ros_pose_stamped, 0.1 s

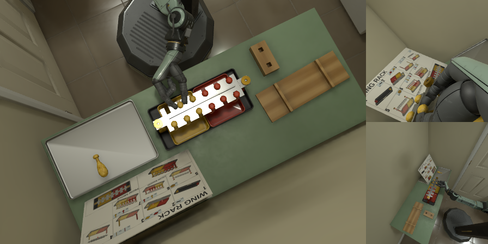R 427 410 1008, 48 85 -21, 87 -49 -1, 5, tips 19 40 148, 21 73 150, 8 54 76, -14 51 67. Base. Camera 564 535 2028, -9 -8 -99, -56 83 -1
pose: {position: {x: 0.4271, y: 0.4101, z: 1.0076}, orientation: {x: -0.673, y: -0.390, z: -0.543, w: 0.318}}
gripper: {position: 0.0049}
thumb: {thumb_x: 0.0192, thumb_y: 0.0396, thumb_z: 0.1481}
index: {index_x: 0.0214, index_y: 0.0728, index_z: 0.1499}
middle: {middle_x: 0.0083, middle_y: 0.0542, middle_z: 0.0757}
ring: {ring_x: -0.0135, ring_y: 0.0514, ring_z: 0.0675}
base: {forward: 0.0000, left: 0.0000, turn_left: 0.000}

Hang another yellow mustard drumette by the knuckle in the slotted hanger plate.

pose: {position: {x: 0.4271, y: 0.4102, z: 1.0056}, orientation: {x: -0.673, y: -0.390, z: -0.543, w: 0.318}}
gripper: {position: 0.0000}
thumb: {thumb_x: 0.0197, thumb_y: 0.0420, thumb_z: 0.1471}
index: {index_x: 0.0219, index_y: 0.0703, index_z: 0.1489}
middle: {middle_x: 0.0083, middle_y: 0.0534, middle_z: 0.0763}
ring: {ring_x: -0.0135, ring_y: 0.0510, ring_z: 0.0677}
